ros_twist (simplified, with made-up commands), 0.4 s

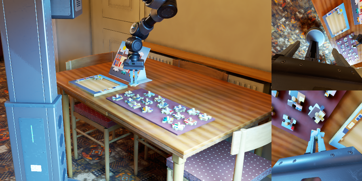R 340 -406 842, 1 0 -100, 7 100 0, 10. L 315 27 1257, 0 0 -100, 0 -100 0, 110. Base. Camera -1392 -494 1420, 94 4 -34, 5 -100 1

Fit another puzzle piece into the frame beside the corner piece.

right_twist: {linear: {x: 0.124, y: 0.227, z: 0.009}, angular: {x: 0.01, y: 0.01, z: 1.20}}
right_gripper: {position: 0.000}
left_twist: {linear: {x: 0.000, y: 0.000, z: 0.000}, angular: {x: 0.00, y: 0.00, z: 0.00}}
left_gripper: {position: 0.110}
cmd_vel: {linear: {x: 0.000, y: 0.000}, angular: {z: 0.000}}
